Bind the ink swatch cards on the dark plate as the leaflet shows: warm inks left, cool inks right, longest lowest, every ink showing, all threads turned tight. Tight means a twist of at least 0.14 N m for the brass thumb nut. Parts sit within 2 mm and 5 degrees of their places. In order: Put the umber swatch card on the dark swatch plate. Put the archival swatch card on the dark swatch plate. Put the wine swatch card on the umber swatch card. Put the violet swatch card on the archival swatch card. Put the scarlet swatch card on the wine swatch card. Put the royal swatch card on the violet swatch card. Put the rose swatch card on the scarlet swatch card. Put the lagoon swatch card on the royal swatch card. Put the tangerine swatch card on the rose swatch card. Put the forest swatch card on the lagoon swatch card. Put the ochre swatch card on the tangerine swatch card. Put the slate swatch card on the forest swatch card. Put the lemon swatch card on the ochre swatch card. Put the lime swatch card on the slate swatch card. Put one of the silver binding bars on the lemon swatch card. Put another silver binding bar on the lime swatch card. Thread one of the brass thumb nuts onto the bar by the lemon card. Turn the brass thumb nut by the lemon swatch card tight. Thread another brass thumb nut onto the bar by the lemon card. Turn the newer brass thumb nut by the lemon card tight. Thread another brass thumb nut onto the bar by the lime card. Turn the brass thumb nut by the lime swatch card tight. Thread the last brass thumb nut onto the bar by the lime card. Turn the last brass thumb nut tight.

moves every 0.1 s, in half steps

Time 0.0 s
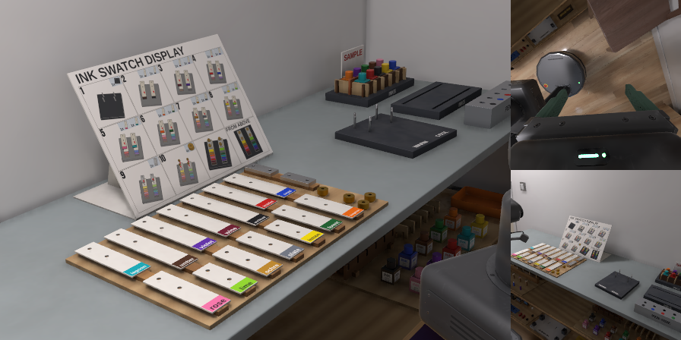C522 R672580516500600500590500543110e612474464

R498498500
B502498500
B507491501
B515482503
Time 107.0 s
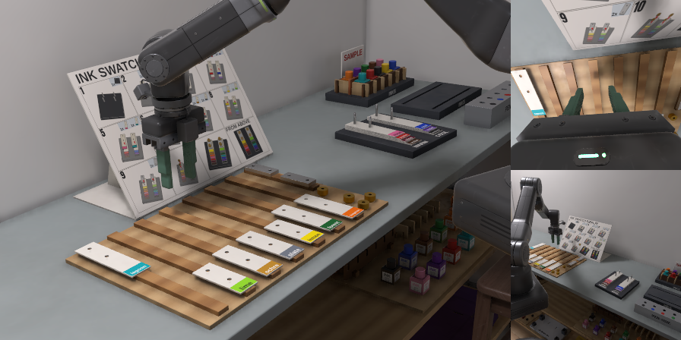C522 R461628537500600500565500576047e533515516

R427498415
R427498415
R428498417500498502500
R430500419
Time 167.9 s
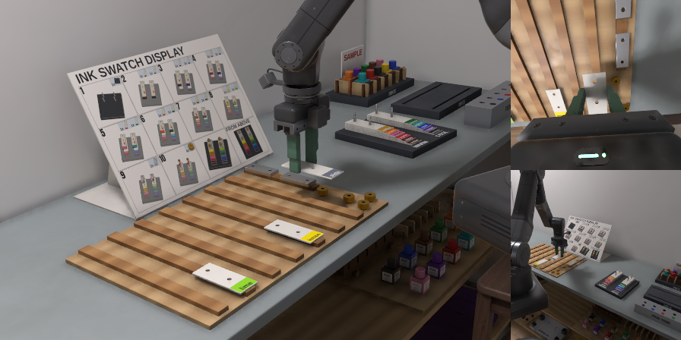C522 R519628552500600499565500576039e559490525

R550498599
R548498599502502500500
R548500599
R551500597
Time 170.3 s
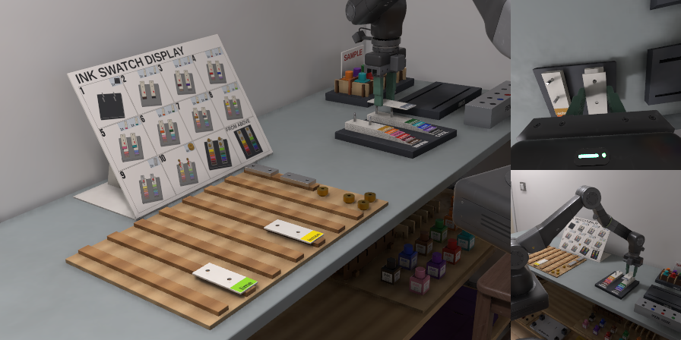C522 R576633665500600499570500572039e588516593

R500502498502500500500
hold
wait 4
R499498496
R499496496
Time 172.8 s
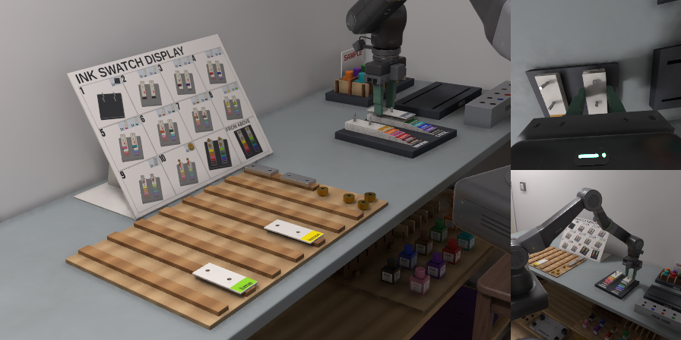C522 R576638665500600500570500572039e587519595

hold
R500502498
R498504498
R498508498
R498508500
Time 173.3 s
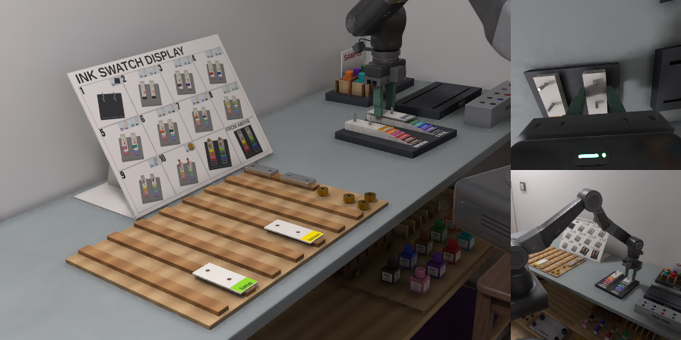C522 R576639664500600500570500572039e587520595

hold
R500502498500500500510
R500500498500500500508
hold
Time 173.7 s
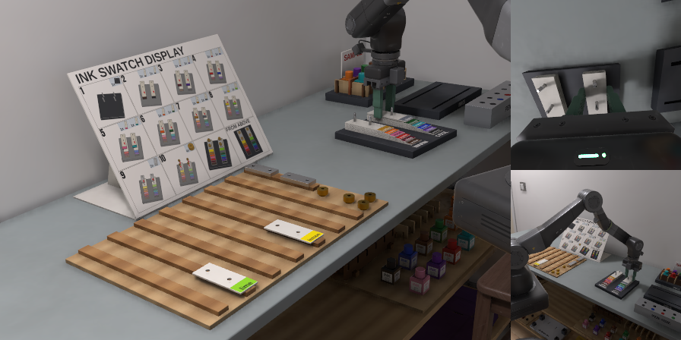C522 R576640665500600500570500572047e586521595

hold
hold
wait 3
R500490498
R500478498
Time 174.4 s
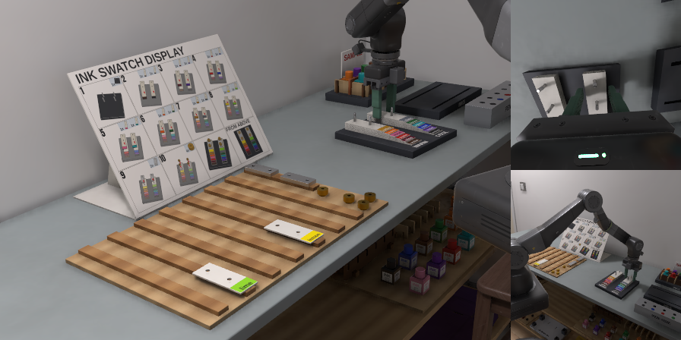C522 R576640665500600500570500572047e586520595

R499456496
R496442491
R489450471
R481470452
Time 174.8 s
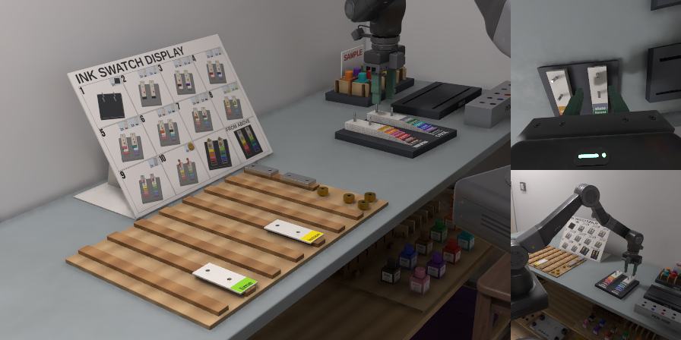C522 R575630662500600500570500572047e587513590

R469486427500498500500
R460494409
R456498398500498500500
R455498396
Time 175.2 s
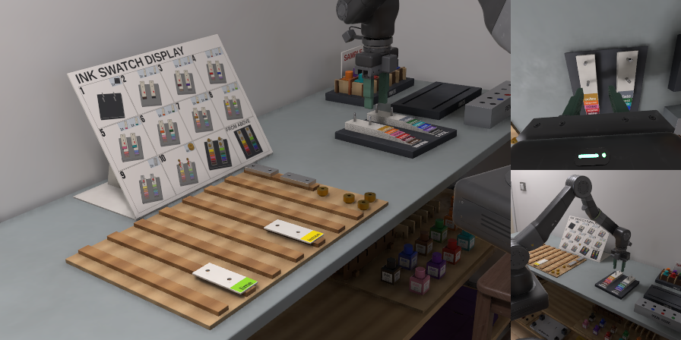C522 R567628644500600500569500573047e583504580

R455498396500498500500
R455498396
R455500396498498500500
R455500396
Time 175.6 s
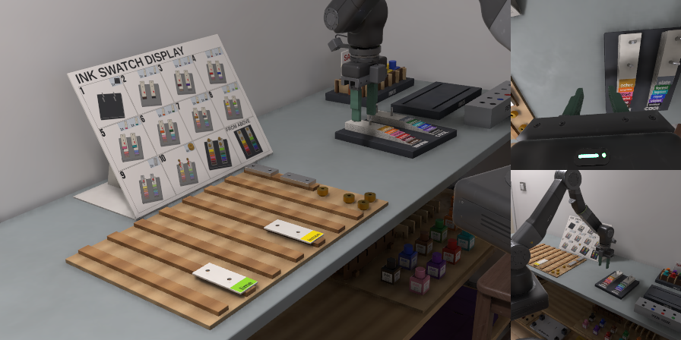C522 R558628625500600501568499573047e577497568

R455498394498498500500
R455498396500498502500
R457498396500498502500
R457498396
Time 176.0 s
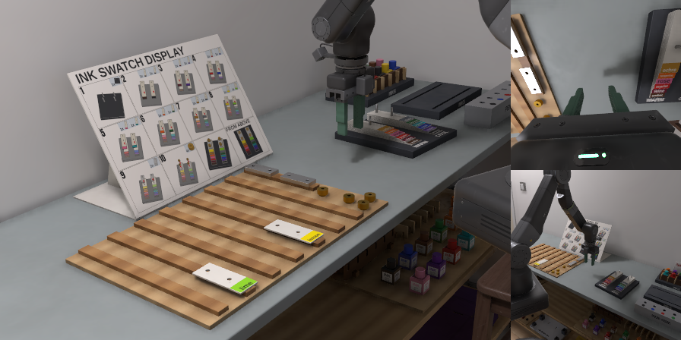C522 R546628599500600500567500574047e571492555

R455498396498498500500
R455500396
R457500396500498502500
R457498396500498502500
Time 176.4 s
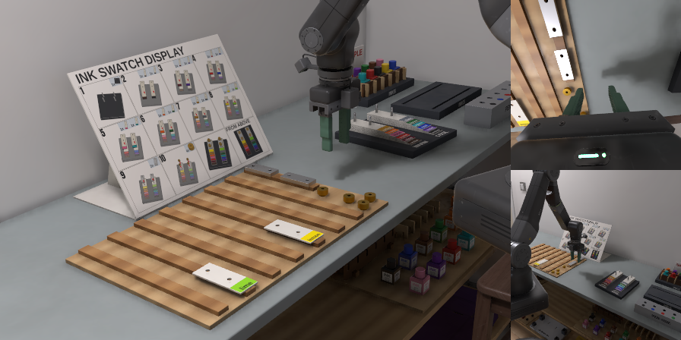C522 R536628577500600500566500575047e566489541

R455498396
R455498396498498500500
R457498396498496500500
R457498396
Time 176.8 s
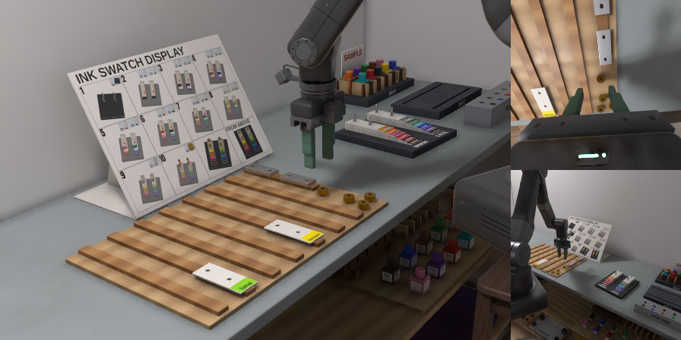C522 R526628554501600500565499576047e561488527

R455500396500498502500
R455500396
R456500400
R461504407498498500500
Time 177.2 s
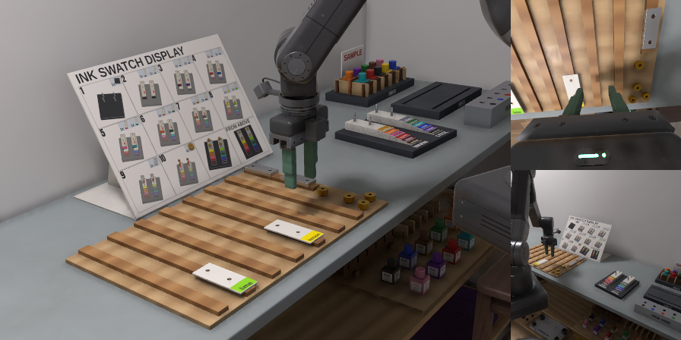C522 R517628535500600501564499577047e558489513

R468518425
R478534447
R487546471
R496548489
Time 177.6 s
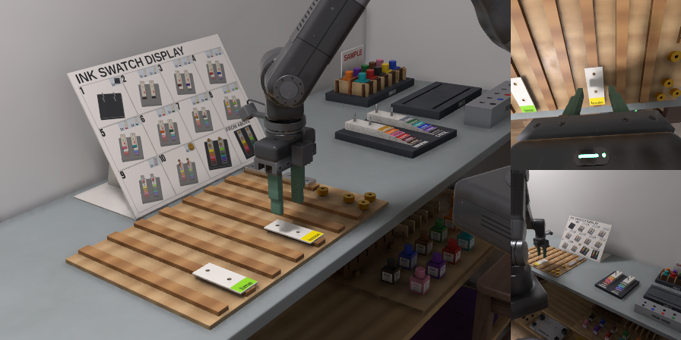C522 R511635520501600500563499577047e551494506

R500536498
R500520500
R502508500
hold
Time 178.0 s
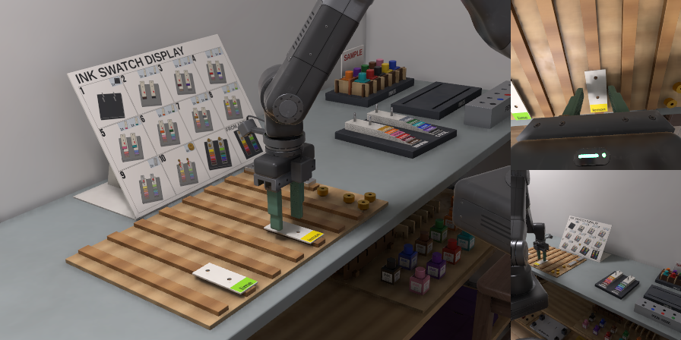C522 R510641519501600500563500577047e547498505

hold
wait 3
R502500502
R504500503
hold
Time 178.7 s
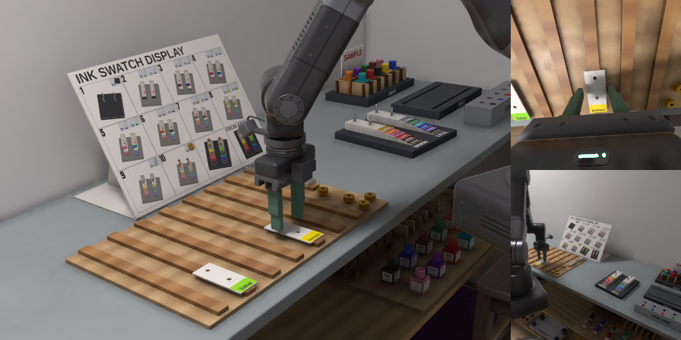C522 R511641520500600500563500577047e547498506

R502498500
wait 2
R502502500
R502506500
R502512500
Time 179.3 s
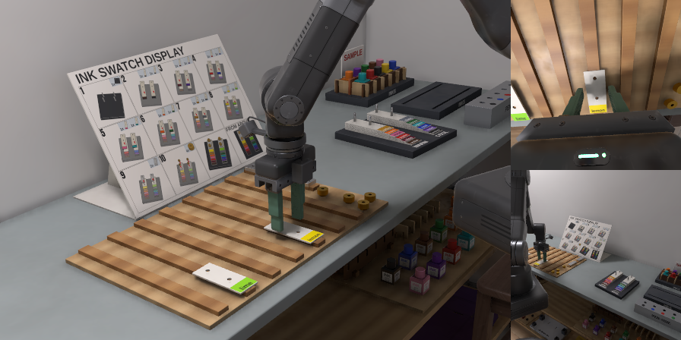C522 R511641520500600500563500577047e546499506

R502516500
R502514500
R502508500
hold
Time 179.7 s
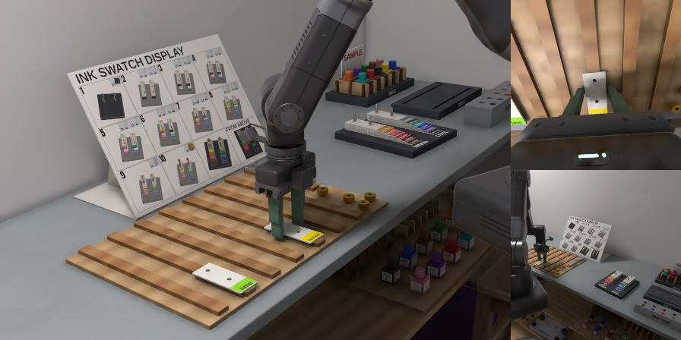C522 R511644520500600500563500577047e544501505

R502500500
R502500500500498502460
R502500500500498500460
R502498500500500500460
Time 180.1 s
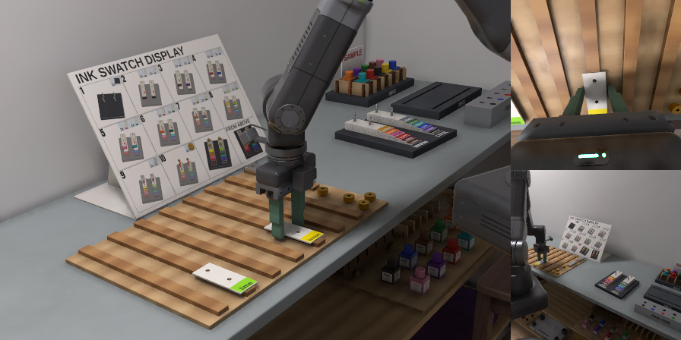C522 R511645520500600500563500578046e544501505

R500498500500500500461
R502498500
hold
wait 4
R502490500
